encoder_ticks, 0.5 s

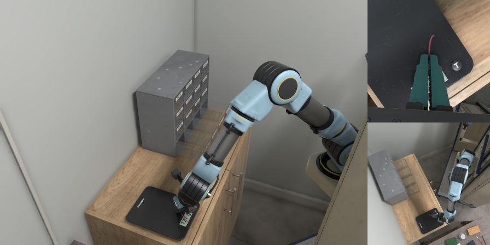R joints 11 42 15 101 129 -48 122, 716 -239 33, 5 -43 -90, -99 -11 0, 2. Torso joints 611. Camera 957 433 941, -29 -75 -60, -93 37 -1
2174,2524,2215,3199,3511,1505,3442,2,611

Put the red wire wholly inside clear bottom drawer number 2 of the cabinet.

2189,2498,2224,3208,3523,1494,3419,0,611
